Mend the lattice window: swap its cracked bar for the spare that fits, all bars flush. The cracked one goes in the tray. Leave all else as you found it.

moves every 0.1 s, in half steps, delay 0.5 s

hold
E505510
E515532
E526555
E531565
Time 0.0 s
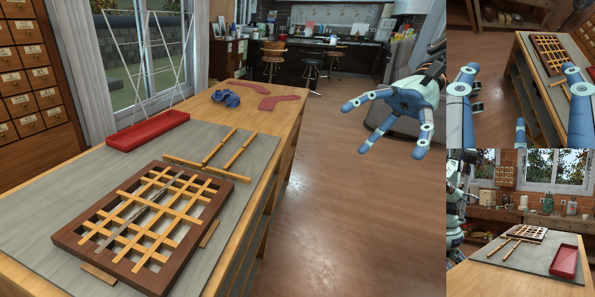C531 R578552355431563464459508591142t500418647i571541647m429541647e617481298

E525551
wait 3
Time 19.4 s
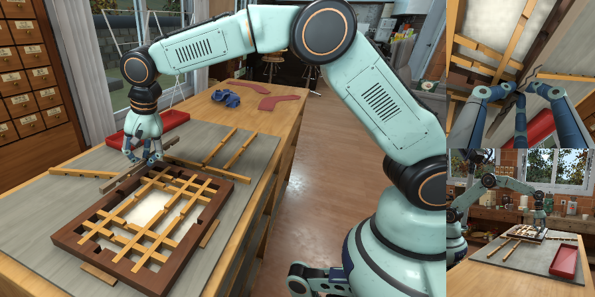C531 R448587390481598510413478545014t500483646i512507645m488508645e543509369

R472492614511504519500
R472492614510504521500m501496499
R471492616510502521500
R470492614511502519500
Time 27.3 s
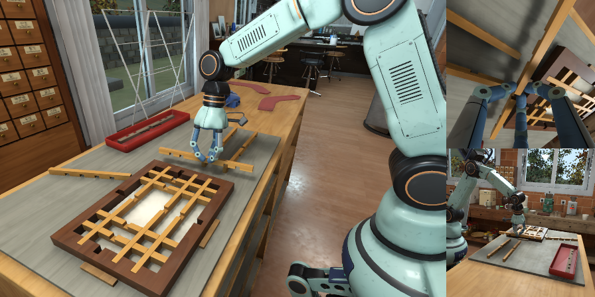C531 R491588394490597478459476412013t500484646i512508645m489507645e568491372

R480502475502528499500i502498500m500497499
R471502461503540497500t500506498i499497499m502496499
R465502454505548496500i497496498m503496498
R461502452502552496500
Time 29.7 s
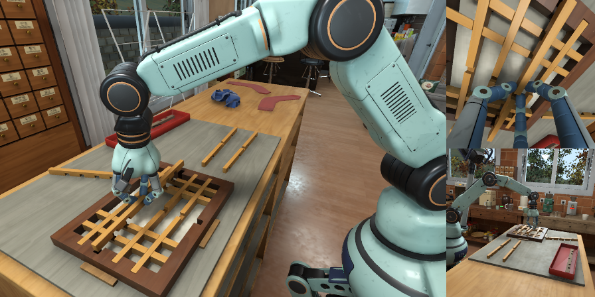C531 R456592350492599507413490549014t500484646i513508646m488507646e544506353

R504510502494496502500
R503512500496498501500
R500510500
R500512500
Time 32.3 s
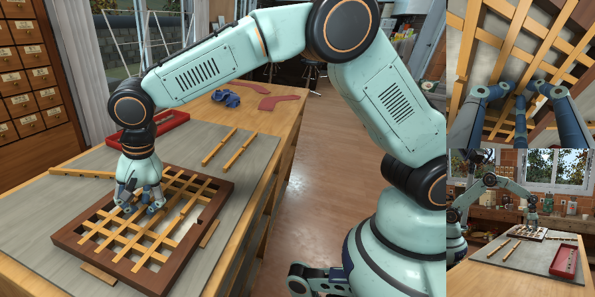C531 R457598350490599504413489548023t500480647i517510646m484510646e544505354

R400496574489536530500
R397500574489536533500
R396500575488538535500
R394500577486538533500
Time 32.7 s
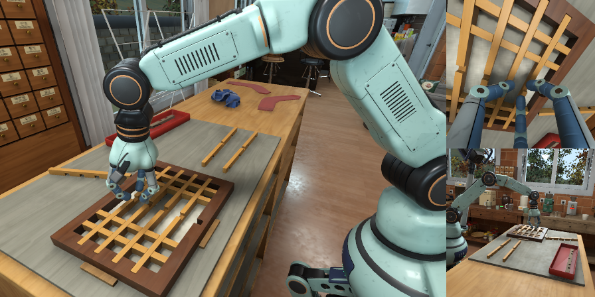C531 R451589354484599502417485554024t500480647i517510646m483510647e545505355

R399502573489536530500
R418514558491528526500
R444522539496520520500
R470516518498510513500
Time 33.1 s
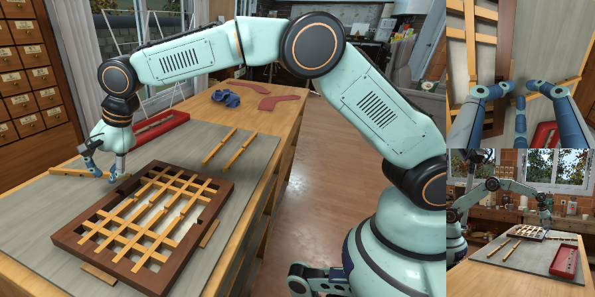C531 R426588372461592501442475578024t500480647i517510646m483510647e536516363

R490506504
hold
hold
R500520503502504499500
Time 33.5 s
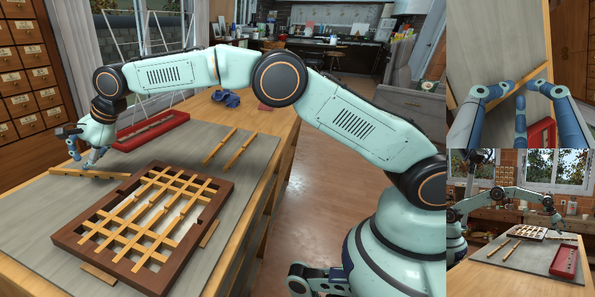C531 R409589384447585504463473589024t500480647i517510646m483510647e529528367

R501538504500506497500
R500540503
R501528502
R501516502
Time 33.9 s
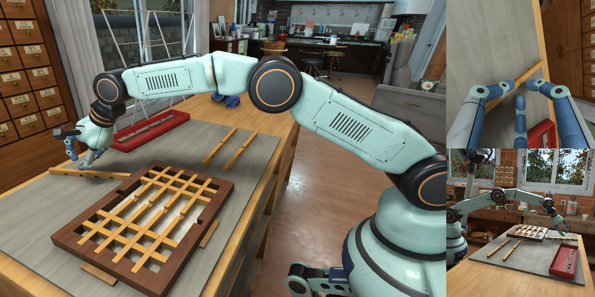C531 R407590385444582505466472590024t500480647i517510646m483510647e527531368

hold
R500500500
hold
Rt500505500i496498500m504497500
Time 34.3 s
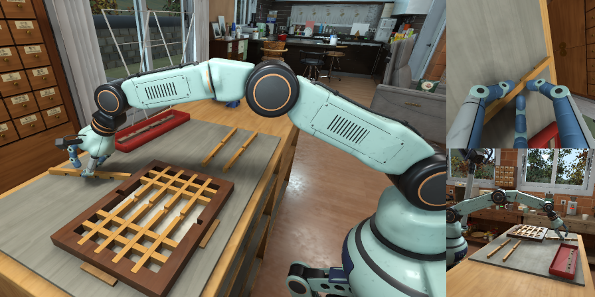C531 R407597386445583506468472591024t500480647i517510646m483510647e526533368

hold
R500502500t500505500i496498500m505497500
R500504500t500505500i496498500m505497500
Rt500501499i499499499m502499499
Rt500503498i496498498m505497497
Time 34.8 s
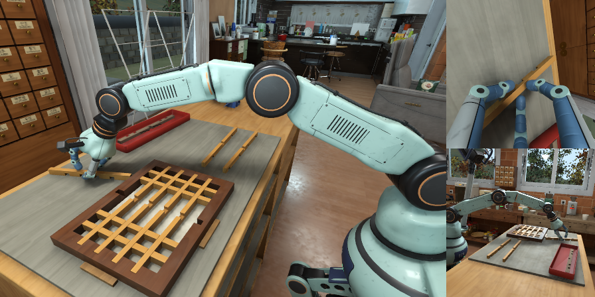C531 R407598386445583506468472591022t500481647i517509646m483510647e526534368

hold
Rt500504498i495497498m505496497
R500498500m504496498
R500478500t500504499i496498499
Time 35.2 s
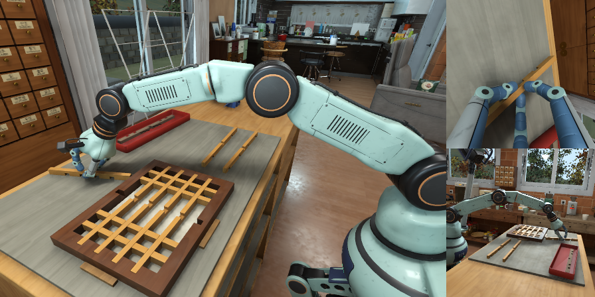C531 R407599386445583506468472591013t500486647i513507647m487508647e526534368

R500452500i498499499
R500438500m503496498
R500442500
R499468498
R499490498
hold
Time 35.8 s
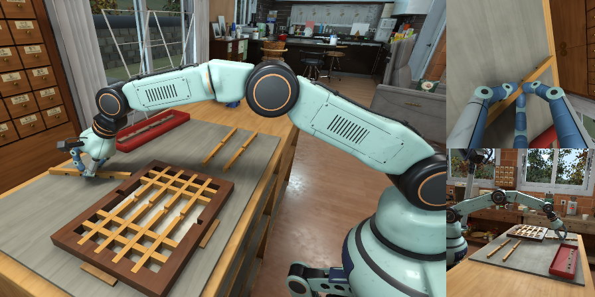C531 R407595386445583506468472591010t500486646i509505645m488507646e527532368

hold
R530502482500506500500
R562502462500510500500
R586498446500514503500
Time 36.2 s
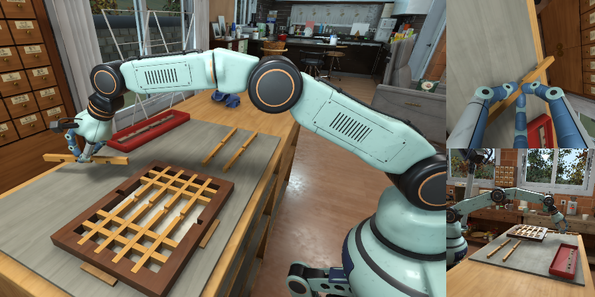C531 R407586386445583506468472591010t500486646i509505644m488508646e527531368

R596502440498516501500
R599504437499516498500
R602506437500516497500
R600506439502518499500
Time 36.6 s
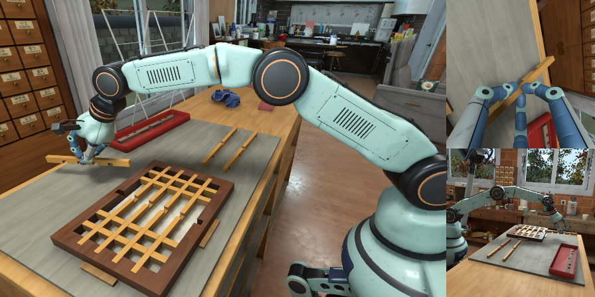C531 R413586382445583508472472592010t500486647i509505644m488508646e533521365

R599504437500518500500i499499500m503495498
R598504439499516498500t500504498
R593506442499516498500
R574516454499514498500
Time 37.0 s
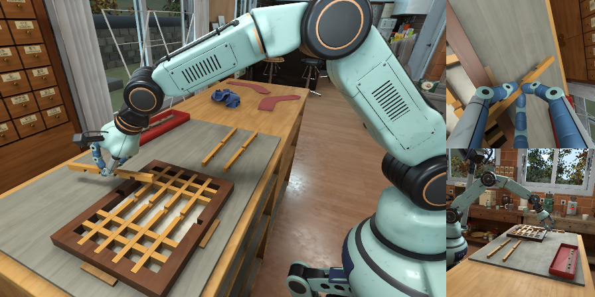C531 R432586370445582514483472595010t500486647i509505644m488508646e545505361

R549522471500510497500
R522518486t500503499i500501500
R507508496
hold
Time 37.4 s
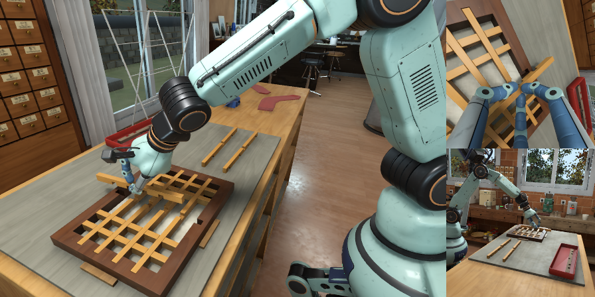C531 R456587355446582521496473596009t500486646i509505645m488507647e563491355

Rm503496498
hold
R497504500497498500500
R497508500496496501500
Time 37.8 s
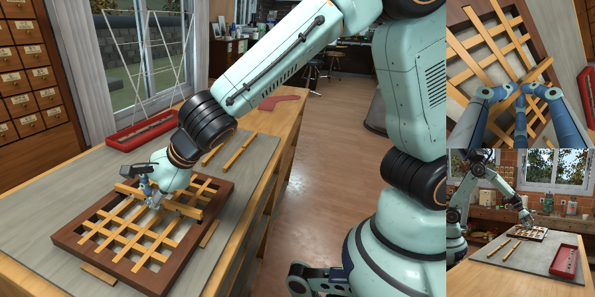C531 R463591351448582523500473596009t500486647i508505645m488507647e565490353

R498510501
R500510500
R500512500
R500512500
R500514500
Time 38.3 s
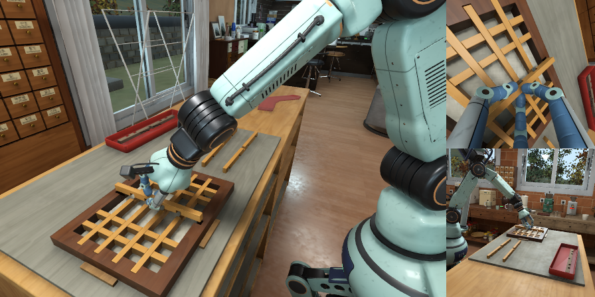C531 R462591351448583522499474597009t500486647i508506645m488507647e565490354

R500512500
R500512500m505497498
R500512500
hold
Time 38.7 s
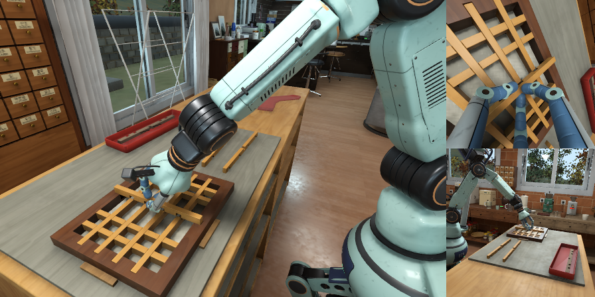C531 R462593351447583521498475597010t500486647i509506644m488507647e563491354

hold
hold
Rt500501499m502498499
Rt500501500m501500500
